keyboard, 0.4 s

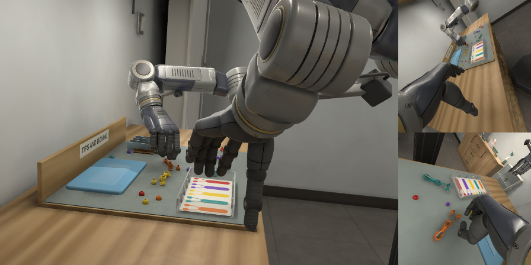R -66 275 937, 2 100 -3, 60 -3 -80, 7, tips 17 31 107, 18 63 108, 7 43 74, -10 41 66, -21 39 59. L 55 168 455, -6 98 19, 30 20 -93, 96, tips 15 12 123, 21 -106 124, 4 -106 125, -13 -107 122, -28 -104 102. Base. Camera 313, 2 21 98, 100 -8 0

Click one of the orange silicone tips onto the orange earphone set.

R> d11 f8 s4 x7 thumb 0 5 0 index 0 -7 0
